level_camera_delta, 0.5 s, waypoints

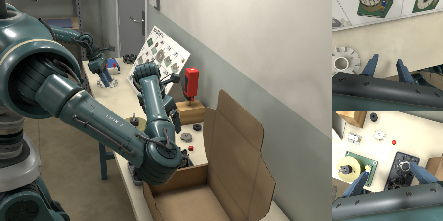R 9 571 937, 24 93 28, 76 0 -65, 110. L -242 648 1403, 41 91 -4, -8 -1 -100, 47. Base. Camera 720, 1 49 87, 100 -3 0

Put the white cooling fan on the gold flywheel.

R500500500 L454520627501486499500 B500500500
